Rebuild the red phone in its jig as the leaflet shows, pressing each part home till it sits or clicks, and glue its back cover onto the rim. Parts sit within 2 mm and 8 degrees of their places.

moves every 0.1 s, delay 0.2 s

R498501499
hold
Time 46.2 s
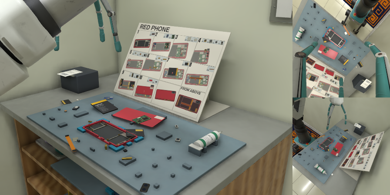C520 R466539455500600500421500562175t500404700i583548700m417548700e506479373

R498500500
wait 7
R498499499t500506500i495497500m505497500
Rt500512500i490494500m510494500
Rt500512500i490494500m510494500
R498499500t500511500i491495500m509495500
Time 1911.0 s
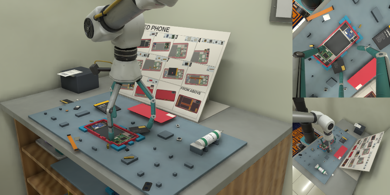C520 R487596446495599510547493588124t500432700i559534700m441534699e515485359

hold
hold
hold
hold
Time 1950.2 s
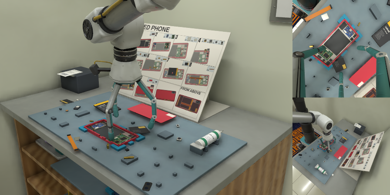C520 R488596446497599512551491586124t500431699i559534700m440534699e515485357

hold
R499504499t500501501
hold
hold
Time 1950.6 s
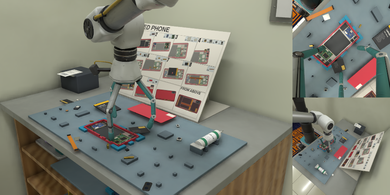C520 R487596446496599510547493588124t500431699i559534700m440534699e515485359

hold
hold
Rt500501501
hold
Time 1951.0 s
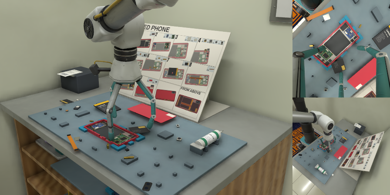C520 R487596446496599510547493588124t500431699i559534700m440534699e515484359

hold
hold
hold
hold
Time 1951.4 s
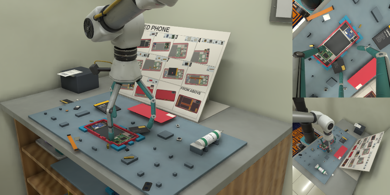C520 R487596446496599510547493588124t500431700i559534700m440534699e515484359

hold
hold
hold
hold
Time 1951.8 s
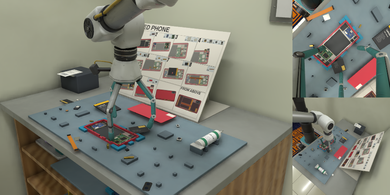C520 R487596446496599510547493588124t500431699i559534700m440534699e515484359

hold
hold
Rt500502500
hold
hold
R500499498502503499500m501500500
R501494497502506498500
R501493497
Rt500499500
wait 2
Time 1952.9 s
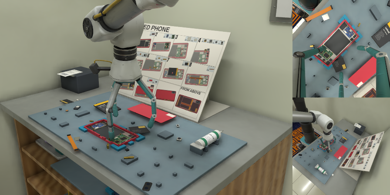C520 R488595446497599511551492586123t500433700i559534700m441534699e515484357

R499505500
R499509500500500501500
R497510501500497501500
R496507502500495501500
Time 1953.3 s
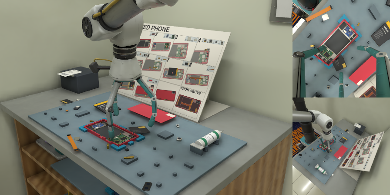C520 R488594446498599512551491585124t500432700i559534700m441534699e515484356

R496505501500495500500
R497505500
hold
hold
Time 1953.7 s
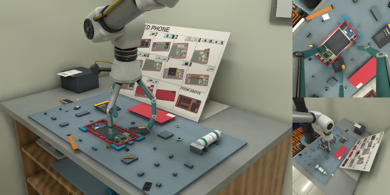C520 R488596446496599511548492587124t500431699i559534700m441534699e515485358

hold
hold
hold
Rt500500501
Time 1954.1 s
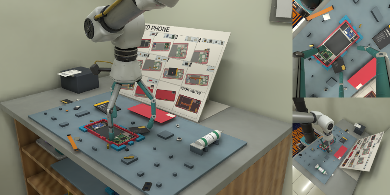C520 R487596446495599510547493588124t500432699i559534700m441534699e515485358

hold
hold
hold
hold
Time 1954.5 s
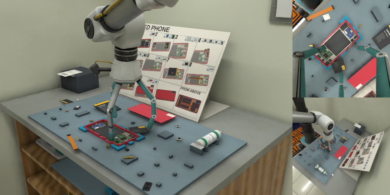C520 R487596446495599510547493588124t500432700i559534700m441534699e515485359

hold
hold
hold
hold
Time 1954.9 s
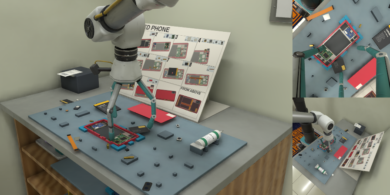C520 R487596446495599510547493588124t500432700i559534700m441534699e515485359

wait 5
R498504499
R499499498502503498500
R500494497502505498500
R501493497502505498500
hold
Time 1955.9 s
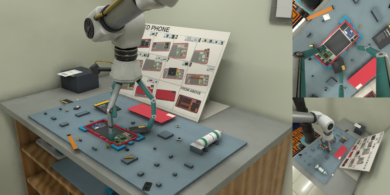C520 R487596446496599510547493588124t500432700i559534700m441534699e515485358

R499498499t500500499
R498501500
R498505500
R498509500500500501500
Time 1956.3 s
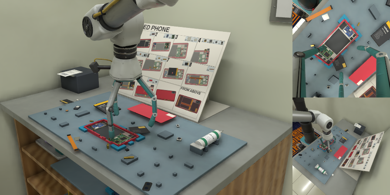C520 R488594446498599512551491585124t500432700i559534700m441534699e515484356

R497510500500497501500
R496507501500495501500
R496505501500495500500
Rt500500501
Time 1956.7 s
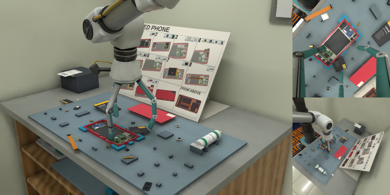C520 R488596446497599512551491586124t500431699i559534700m441534699e515485357

hold
Rt500501501
R498504499501500499500
hold
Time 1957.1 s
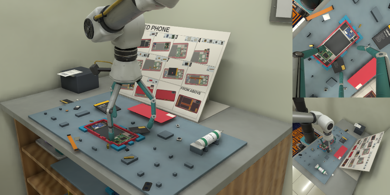C520 R487596446495599511547493588124t500431699i559534700m441534699e515485358

hold
hold
R499504499
hold
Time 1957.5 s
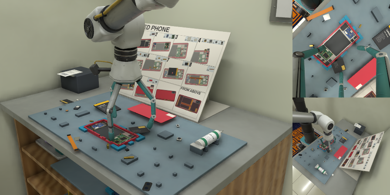C520 R487596446496599510547493588124t500432699i559534700m441534699e515485358

hold
hold
Rt500501501
hold
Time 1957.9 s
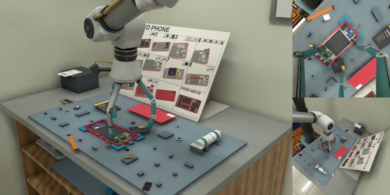C520 R487596446495599510547493588124t500431699i559534700m441534699e515485358

hold
hold
hold
hold
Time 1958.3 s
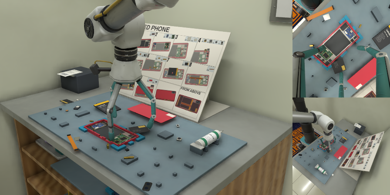C520 R487596446495599510547493588124t500431700i559534700m441535699e515485358

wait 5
R500499498502503498500
R501494497502505498500
R501493497502505498500t500501500
hold
Rt500499499
R498501500
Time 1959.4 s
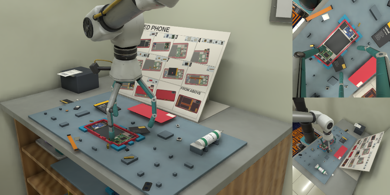C520 R488594446497599511550492586123t500432700i559534700m441535699e515485357

R498505500
R498509500500500501500
R497509500500497501500
R496507501500495501500
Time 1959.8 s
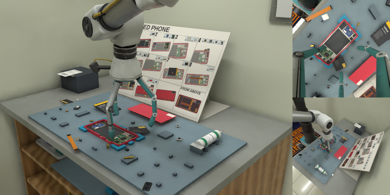C520 R488594446498599512551491586124t500432699i559534700m441535699e515485356

R496505501500495500500
hold
Rt500501501
hold
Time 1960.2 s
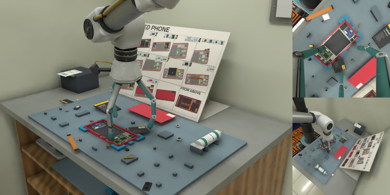C520 R487596446496599511548492588124t500431699i559534700m441535699e515485357

hold
hold
hold
Rt500501501
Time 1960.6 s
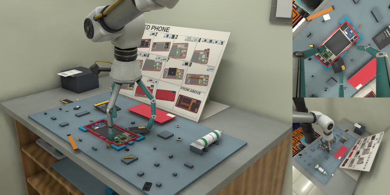C520 R487596446495599510547493588124t500431699i559534700m441535699e515485358

hold
hold
hold
hold
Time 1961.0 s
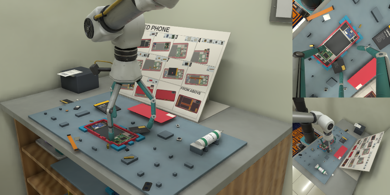C520 R487596446495599510547493588124t500431700i559534700m441535699e515485358

hold
hold
hold
hold
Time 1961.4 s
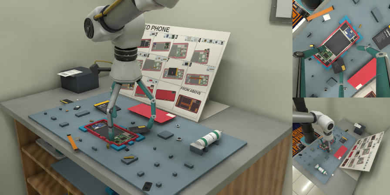C520 R487596446495599510547493588124t500431700i559534700m441535699e515485358

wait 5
R499503499
R500499498502503498500m500499501e501497498
R501494497502506498500
R501493497
hold
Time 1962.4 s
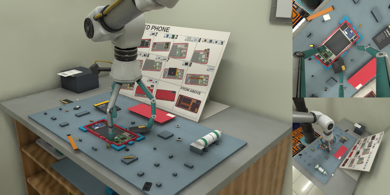C520 R487596446496599510547493588124t500431700i559534700m441535699e515485358

Rt500499499m500500499
R498500500
R498505500
R498509500
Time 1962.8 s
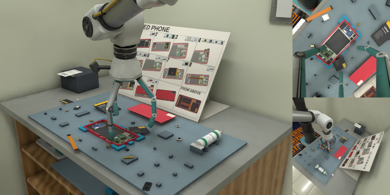C520 R488594445497599512551491585123t500432700i559534700m441534700e515484356

R497510501500497501500
R496507502500495501500
R496505501500495500500
Rt500501501
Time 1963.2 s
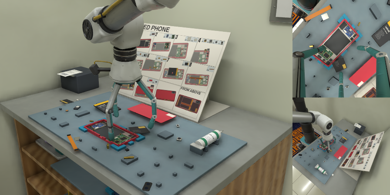C520 R488595446497599512551491586124t500431699i559534700m441534699e515485357

R498504499
hold
hold
R499504499501500499500
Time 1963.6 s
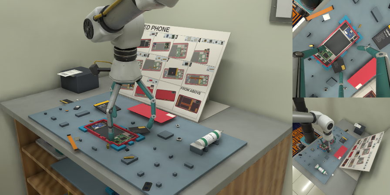C520 R487596446496599511547492588124t500431699i559534700m441534699e515485358

Rt500501501
hold
hold
hold
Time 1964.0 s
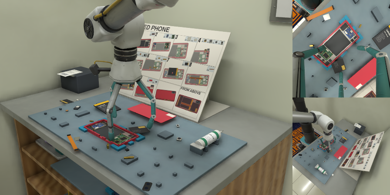C520 R487596446496599510547493588124t500431699i559534700m441534699e515485359

hold
hold
hold
hold
